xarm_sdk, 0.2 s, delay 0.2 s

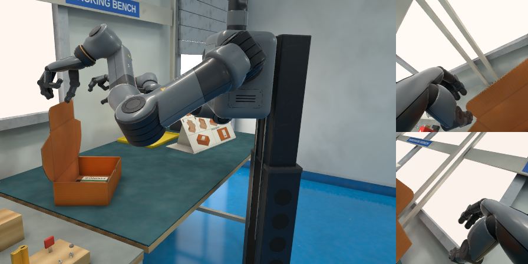R 543 -328 1125, 74 4 -67, 67 4 74, 52, tips 17 12 124, 27 81 124, 6 81 125, -13 40 67. L 587 16 1166, 22 -1 -98, -97 5 -22, 33, tips 17 -22 123, 26 -72 125, 6 -71 124, -13 -40 67. Base. Camera 276 970 1299, -12 -96 -24, -99 11 4
right.set_servo_cartesian([543.4, -328.3, 1125.1, 132.3, -0.1, 93.4])
right.set_gripper_position(462)
right.move_thumb(16.6, 12.3, 123.8)
right.move_index(26.7, 81.1, 124.4)
right.move_middle(5.6, 80.9, 124.7)
right.move_ring(-13.1, 40.4, 66.6)
left.set_servo_cartesian([586.8, 16.4, 1165.7, -167.4, 0.0, -92.8])
left.set_gripper_position(294)
left.move_thumb(16.9, -21.8, 123.3)
left.move_index(25.8, -71.6, 124.7)
left.move_middle(5.6, -71.4, 124.2)
left.move_ring(-13.1, -40.1, 67.3)
base.move(0.0, 0.0, 0.0)

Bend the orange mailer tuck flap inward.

right.set_servo_cartesian([542.9, -328.3, 1125.4, 132.3, -0.1, 93.5])
right.move_thumb(16.7, 12.0, 123.8)
right.move_index(26.9, 80.4, 124.6)
right.move_middle(5.6, 80.4, 124.8)
right.move_ring(-13.1, 40.4, 66.7)
left.set_servo_cartesian([600.4, -53.3, 1131.0, -176.1, -0.3, -91.6])
left.set_gripper_position(296)
left.move_thumb(16.8, -22.5, 123.5)
left.move_index(25.8, -70.9, 124.9)
left.move_middle(5.6, -70.9, 124.6)
left.move_ring(-13.1, -40.1, 67.5)
